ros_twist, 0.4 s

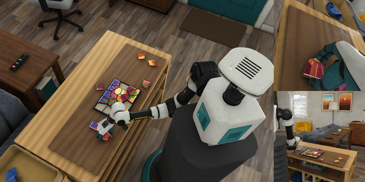R 484 -217 30, 2 1 -100, 93 36 2, 43, tips 15 16 124, 23 75 125, 6 72 125, -9 40 61, -21 40 55. Base. Camera 442 377 1428, -13 -52 -84, -98 21 2

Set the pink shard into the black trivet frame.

twist: {linear: {x: -0.012, y: -0.022, z: 0.091}, angular: {x: 0.00, y: 0.00, z: 0.01}}
gripper: {position: 0.028}
thumb: {thumb_x: 0.000, thumb_y: 0.002, thumb_z: -0.001}
index: {index_x: 0.000, index_y: 0.000, index_z: 0.000}
middle: {middle_x: 0.000, middle_y: 0.000, middle_z: 0.000}
ring: {ring_x: -0.001, ring_y: 0.000, ring_z: -0.004}
little: {little_x: -0.001, little_y: 0.002, little_z: -0.005}
cmd_vel: {linear: {x: 0.000, y: 0.000}, angular: {z: 0.000}}
